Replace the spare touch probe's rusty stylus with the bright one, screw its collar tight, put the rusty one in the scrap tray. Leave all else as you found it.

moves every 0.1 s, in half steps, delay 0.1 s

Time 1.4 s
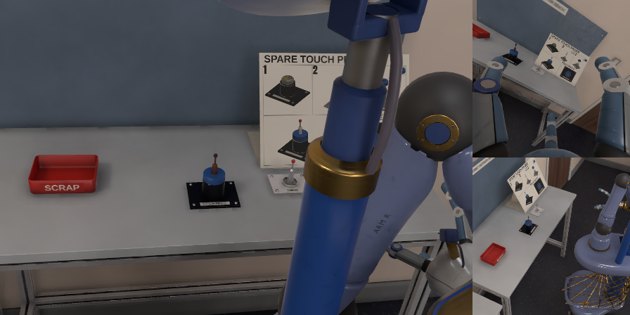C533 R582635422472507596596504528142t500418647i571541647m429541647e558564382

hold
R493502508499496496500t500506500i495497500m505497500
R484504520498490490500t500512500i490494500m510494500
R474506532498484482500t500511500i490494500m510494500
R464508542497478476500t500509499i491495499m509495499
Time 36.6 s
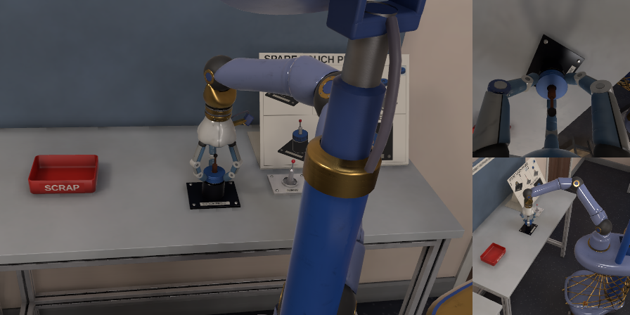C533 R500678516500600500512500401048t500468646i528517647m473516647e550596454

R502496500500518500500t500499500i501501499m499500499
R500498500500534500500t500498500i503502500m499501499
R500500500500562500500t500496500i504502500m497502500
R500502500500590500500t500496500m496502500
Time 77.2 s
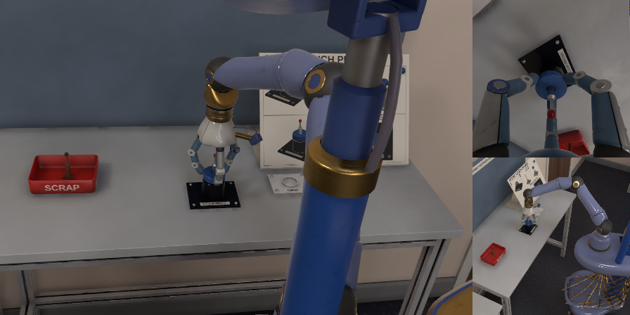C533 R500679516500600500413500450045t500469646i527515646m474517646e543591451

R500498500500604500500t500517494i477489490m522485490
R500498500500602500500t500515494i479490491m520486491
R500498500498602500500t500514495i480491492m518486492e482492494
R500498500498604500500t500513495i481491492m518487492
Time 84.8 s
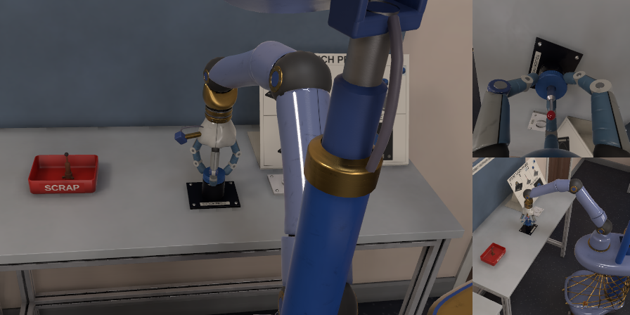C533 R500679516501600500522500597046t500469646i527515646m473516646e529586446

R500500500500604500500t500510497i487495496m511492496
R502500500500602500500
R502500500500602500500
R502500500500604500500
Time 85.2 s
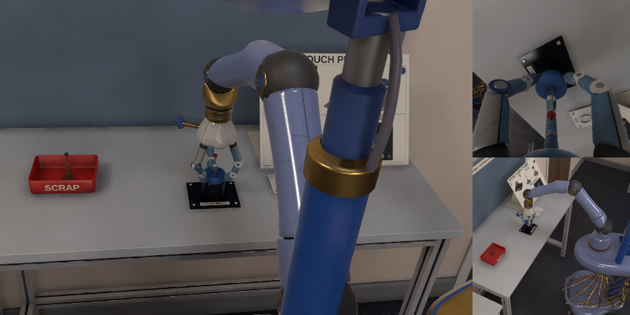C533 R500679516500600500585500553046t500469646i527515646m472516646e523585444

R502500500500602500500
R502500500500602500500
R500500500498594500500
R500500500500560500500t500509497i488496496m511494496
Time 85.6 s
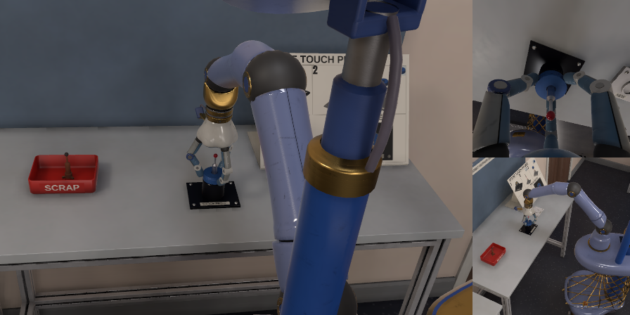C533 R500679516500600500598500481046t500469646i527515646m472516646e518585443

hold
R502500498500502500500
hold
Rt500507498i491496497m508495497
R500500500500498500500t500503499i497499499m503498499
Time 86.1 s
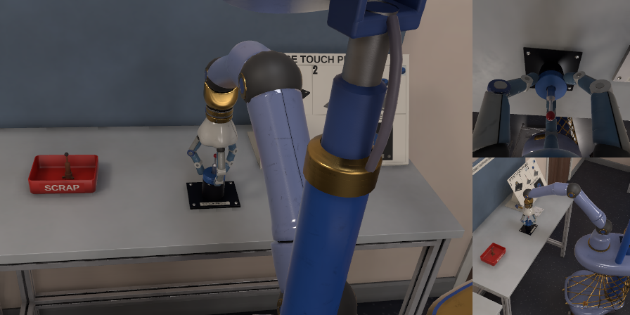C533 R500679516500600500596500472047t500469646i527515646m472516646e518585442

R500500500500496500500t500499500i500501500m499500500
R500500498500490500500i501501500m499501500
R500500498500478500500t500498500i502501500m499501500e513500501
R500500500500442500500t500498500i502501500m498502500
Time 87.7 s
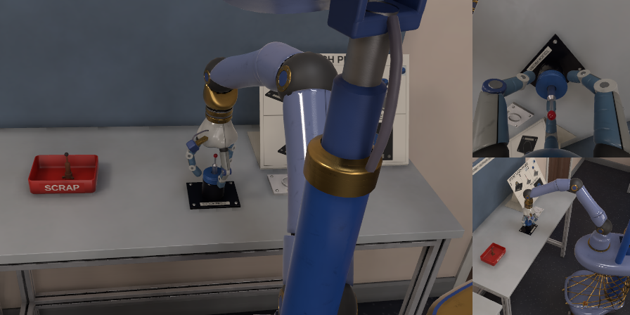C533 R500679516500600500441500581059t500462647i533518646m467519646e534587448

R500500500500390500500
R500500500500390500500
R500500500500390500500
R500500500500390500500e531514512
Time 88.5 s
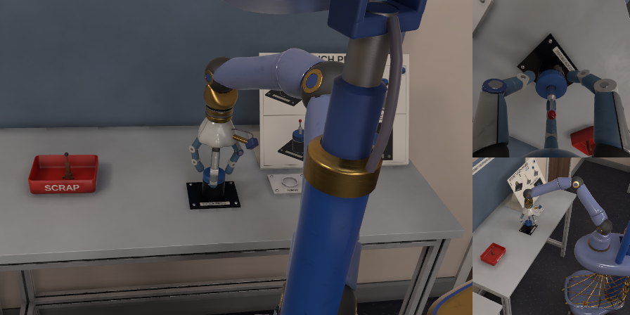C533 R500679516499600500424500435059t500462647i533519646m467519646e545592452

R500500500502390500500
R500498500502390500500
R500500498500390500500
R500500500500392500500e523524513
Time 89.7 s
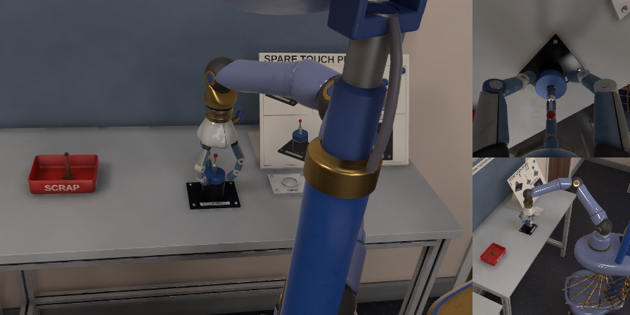C533 R500679516500600499542499409055t500465647i531517646m469518646e552598456

R500500500500518500500t500504499i495498499m504498499
R500500500500552500500t500513495i484491493m516491494
R500500500500588500500t500526488i469483482m530482483
R500500500500606500500t500533483i462478474m538477474
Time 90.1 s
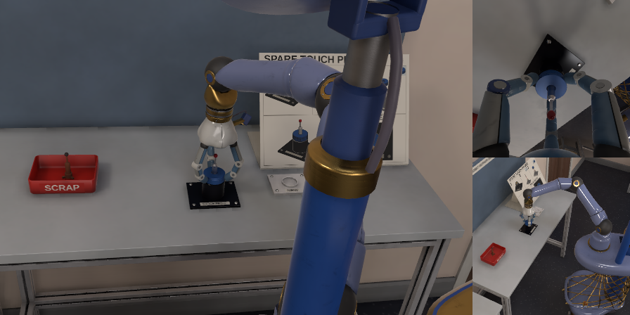C533 R500680516500600500505500400046t500469646i527515646m473516646e550596455

R500500500500608500500t500531484i463479475m537477475
R500498500500608500500e481484490
R500498500500606500500
R500498500500606500500
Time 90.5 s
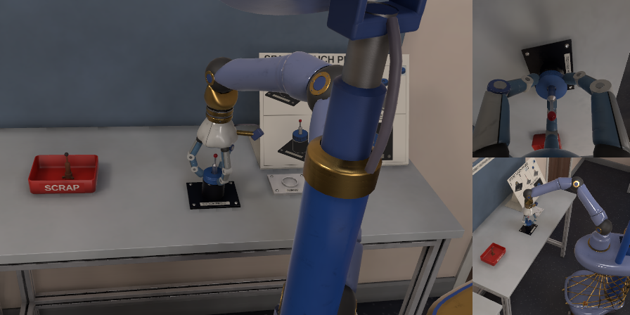C533 R500680516500600500432500427044t500470645i527515645m474517645e545592452

R500498500500608500500
R500498500498608500500
R500498500498608500500
R500498500500606498500e480490492
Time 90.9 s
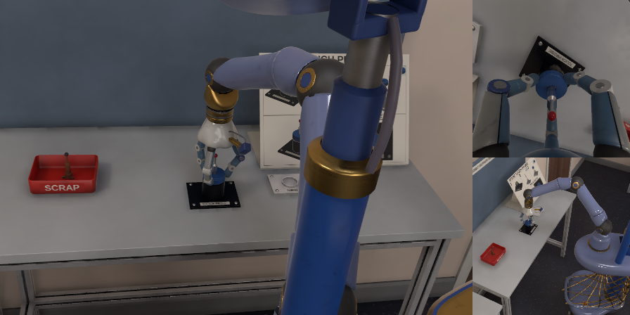C533 R500680516500600500400500510044t500470645i527515645m474517645e540589450

R500498500500606498500
R500498500500608500500m535476475
R500498500500610500500
R500498500498608500500
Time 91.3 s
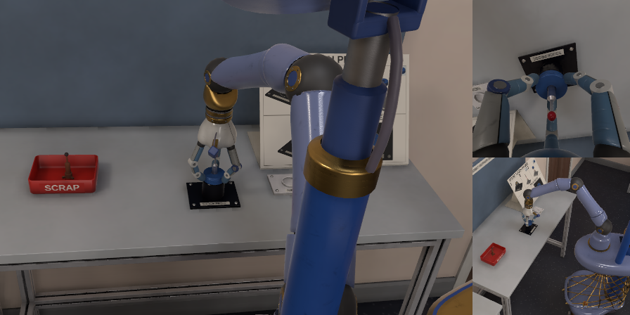C533 R500680516500600500431500572044t500470645i527515645m474516645e535587448

R500500500498606500500
R500500500500606500500
R500498500500608500500
R500498500500606500500
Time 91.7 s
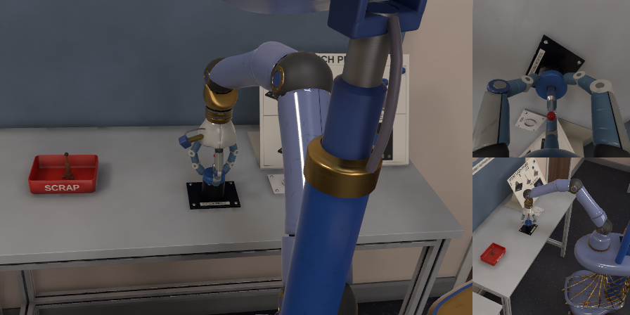C533 R500680516500600500504500600044t500470645i527515645m474516645e529586446

R500500500500604500500e483498496
R500500500500590500500
R500498500498570500500
R500498500498552500500i462480476m535475476
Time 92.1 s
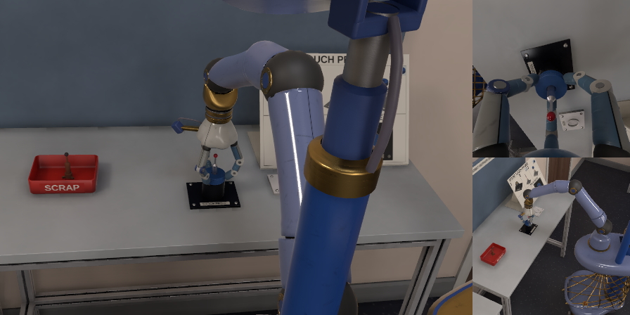C533 R500680516500600500566500576044t500470645i527515645m474516645e526585445

R500500500500536500500
R500498500500528500500
R500498500500528500500
R500500500500528500500
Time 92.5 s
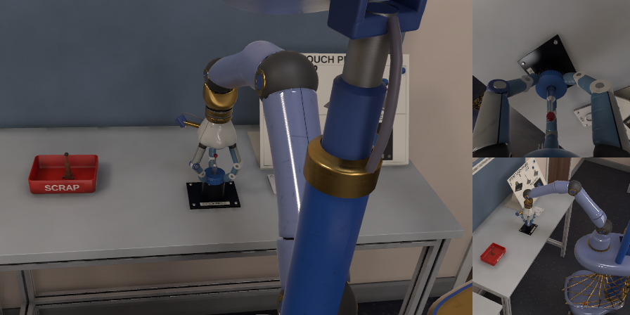C533 R500680516500600500582500558044t500470645i526515645m474516645e524585444

R502500500500528500500
R500498500500528500500
R500498500500528500500
R500500500500528500500
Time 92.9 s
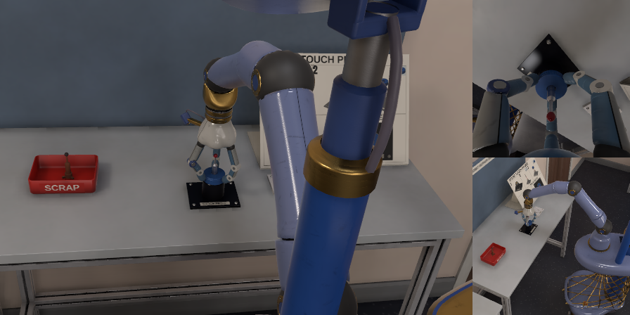C533 R500680516501600500592500540044t500470645i527514645m474517645e522585444

R500500500500530500500i462482475m534474475
R500498500500530500500
R500498500500528502500
R500500502500530502500t500530485i460484475m532472475
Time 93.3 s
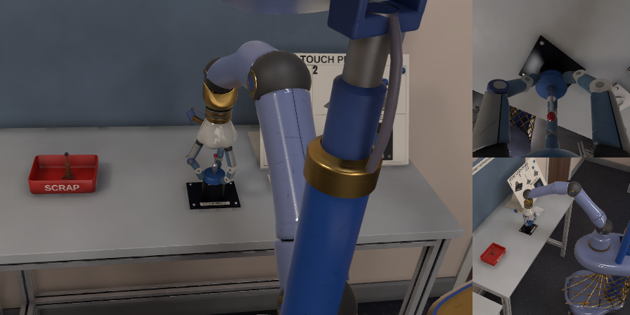C533 R500680516500600500598500521045t500470645i529512645m476518645e521585443

R500500502500530500500
R500500498500490500500i458488476m530468476
hold
Ri459489476m530467475
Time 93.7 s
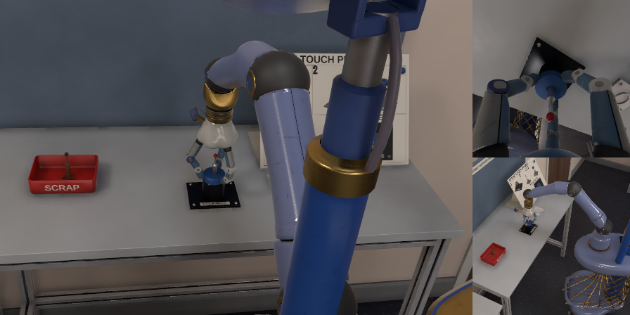C533 R500680516500600500598500520044t500470645i527511645m474518645e521585444

hold
hold
R501498496500498500500t500519492i474492488m524482487
R501498496500496500500t500503499i495499499m504496499
R501496496500494500500t500499500i501500500m500501500
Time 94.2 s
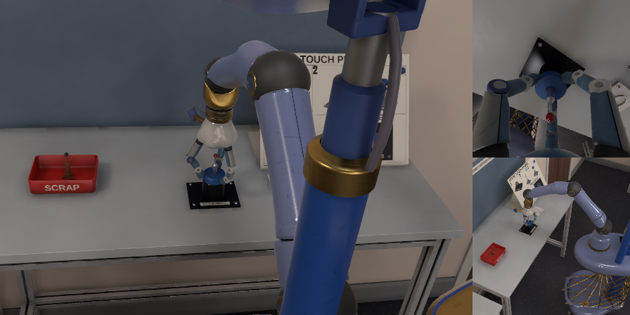C533 R500680516500600500598500521046t500469645i527512645m473518645e521585444

R501492496t500499500i501500500m499500500
R501474496500502500500t500499500i501500500m499501500
R502452498500508500500t500498500i500501500m498501500
R500430498t500492500i505505500m493503500
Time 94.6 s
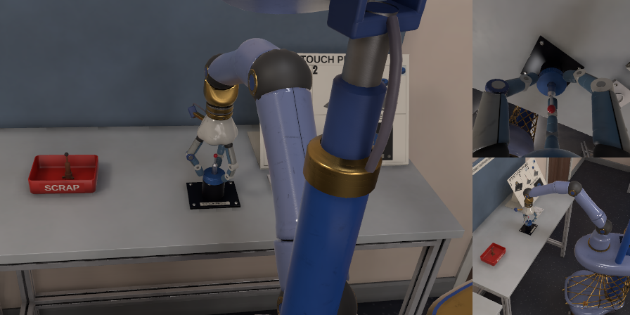C533 R500674515500600500598500520050t500467646i530513646m472519646e522583442

R500420498t500486501i511509501m488505501
R504418489504498501500t500482501i515512501m484507501
R507428476511494502500
R512446461519490502500i507506500
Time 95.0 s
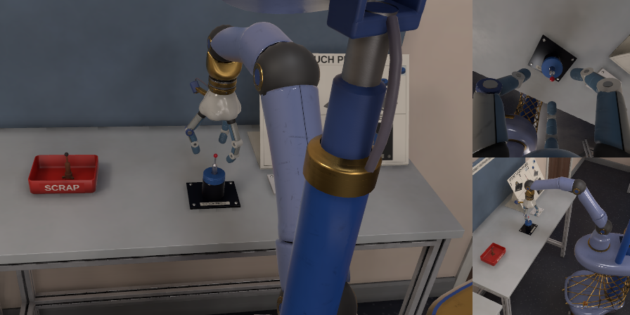C533 R501657513499600504598500521083t500449647i543524647m457526647e524577434

R516464450526486505500m497501500
R516472443528484506500
R517474445528484506500
R513480456521488504500
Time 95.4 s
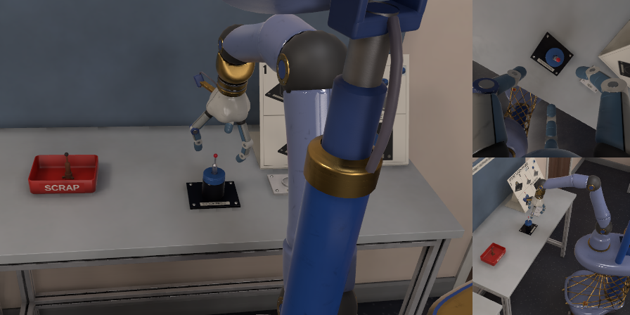C533 R504650502493597525595498532089t500447647i545526647m455527647e531565412

R510486469513492503500
R505492485506496501500
hold
hold
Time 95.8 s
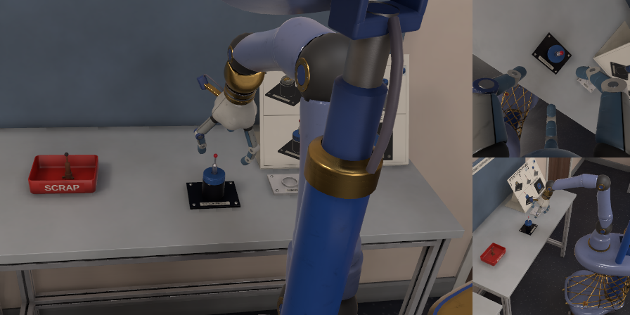C533 R505648498491595531593497536089t500447647i545526647m455527647e533563405

hold
hold
hold
hold
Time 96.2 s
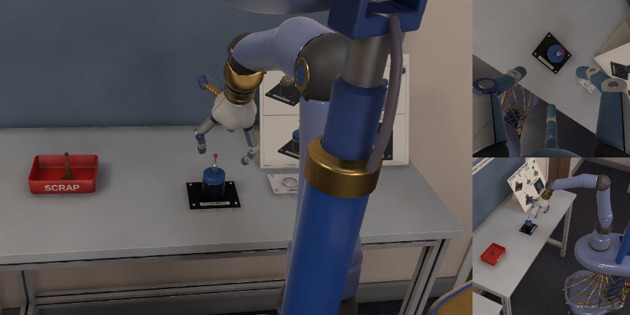C533 R505648498491595530593497535089t500447647i545526647m455527647e533563405

hold
hold
hold
hold
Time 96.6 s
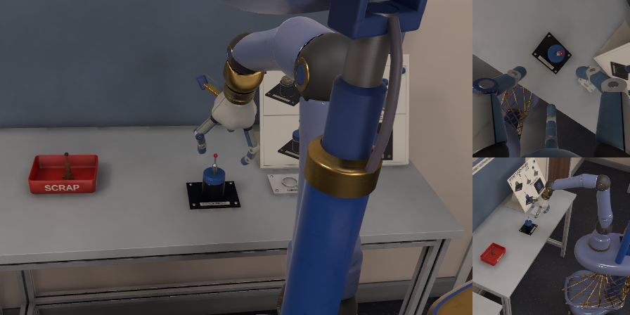C533 R505648498491595530593497535089t500447647i545526647m455527647e533563405

done
